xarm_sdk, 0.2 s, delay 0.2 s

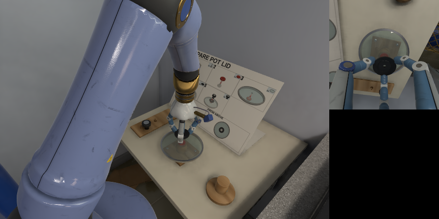R 412 263 918, -1 -1 -100, -100 5 1, 47, tips 0 -31 146, 28 17 146, -27 15 146. Base. Camera 167 -171 1398, 30 74 -60, 92 -38 0
arm.set_servo_cartesian([412.4, 263.2, 917.6, 179.6, -0.3, -92.6])
arm.set_gripper_position(283)
arm.move_thumb(0.0, -31.1, 146.2)
arm.move_index(27.9, 17.2, 146.5)
arm.move_middle(-27.0, 15.4, 146.0)
base.move(0.0, 0.0, 0.0)

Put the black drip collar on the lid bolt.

arm.set_servo_cartesian([412.9, 263.6, 915.5, 179.7, -0.5, -92.6])
arm.set_gripper_position(194)
arm.move_thumb(0.0, -20.9, 143.5)
arm.move_index(14.5, 9.6, 142.3)
arm.move_middle(-14.1, 9.3, 141.1)
base.move(0.1, 0.1, 0.0)
